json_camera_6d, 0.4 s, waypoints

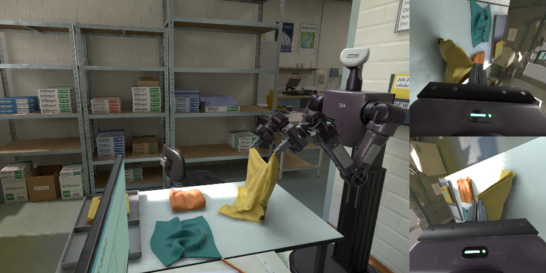R 268 59 1435, -67 73 12, 73 64 23, 3. L 314 65 1113, -75 66 10, -66 -71 -24, 0. Base. Camera 662, 2 -97 -24
{"right": {"position": [0.268, 0.059, 1.435], "rotation": [-0.087, -0.244, 0.966, 0.735, 0.639, 0.228], "gripper": 0.003}, "left": {"position": [0.314, 0.065, 1.113], "rotation": [0.089, 0.242, -0.966, -0.658, -0.714, -0.239], "gripper": 0.000}, "base": [0.000, 0.000, 0.000]}

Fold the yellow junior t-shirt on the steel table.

{"right": {"position": [0.312, 0.099, 1.455], "rotation": [-0.086, -0.247, 0.965, 0.782, 0.584, 0.219], "gripper": 0.003}, "left": {"position": [0.360, 0.106, 1.133], "rotation": [0.090, 0.247, -0.965, -0.718, -0.655, -0.234], "gripper": 0.001}, "base": [0.000, 0.000, 0.000]}
